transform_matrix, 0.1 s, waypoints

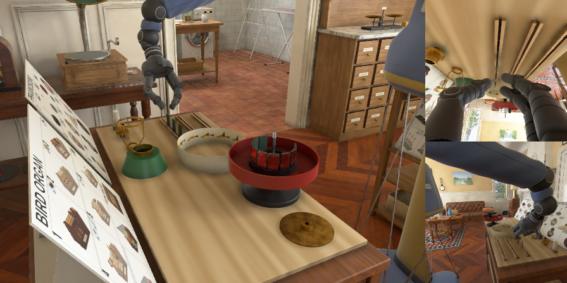R 835 -409 106, -6 69 -72, -99 -11 -1, 17, tips 0 -20 177, 15 19 178, -15 19 178. Camera 1069 731 493, -30 -86 -42, -94 33 0
matrix: 0.086 -0.994 -0.064 0.835 -0.720 -0.106 0.686 -0.409 -0.689 -0.013 -0.725 0.106; gripper: 0.017; thumb: 0.000 -0.020 0.177; index: 0.015 0.019 0.178; middle: -0.015 0.019 0.178

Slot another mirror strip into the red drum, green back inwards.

matrix: 0.083 -0.995 -0.057 0.837 -0.728 -0.099 0.679 -0.411 -0.681 -0.015 -0.732 0.065; gripper: 0.016; thumb: 0.000 -0.020 0.176; index: 0.015 0.018 0.178
